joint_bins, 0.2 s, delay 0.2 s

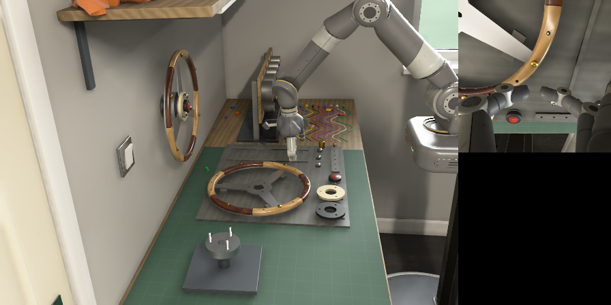R joints -7 36 -20 108 0 50 58, 551 -86 81, -9 -3 -100, 0 -100 3, 14, tips 0 -20 158, 30 123 159, 0 17 161, -30 125 157. Torso joints 812. Base. Camera 473 1546 879, 18 -89 -43, -98 -17 -6

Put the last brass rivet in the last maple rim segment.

144 124 128 138 117 118 95 24 128 128 128 128 128 128 128 128 128 128 128 128 128 128 128 128
